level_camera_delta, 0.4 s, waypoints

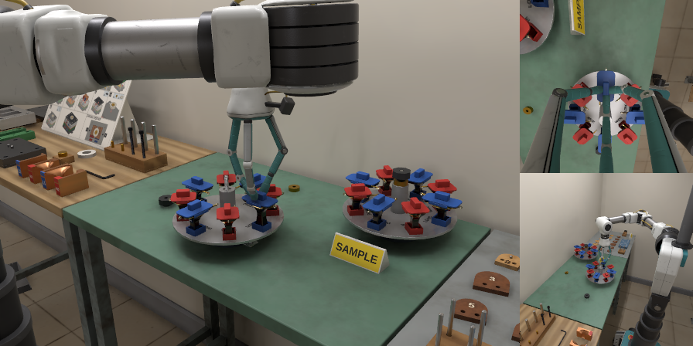R -18 378 874, 2 100 -5, -93 0 -35, 7, tips 0 -12 199, 8 5 199, -7 4 198. Base. Camera 496, -1 36 93, 100 3 0

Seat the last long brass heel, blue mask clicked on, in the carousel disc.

R500512500500500500493t501513495i483488492m515492494 B500500500
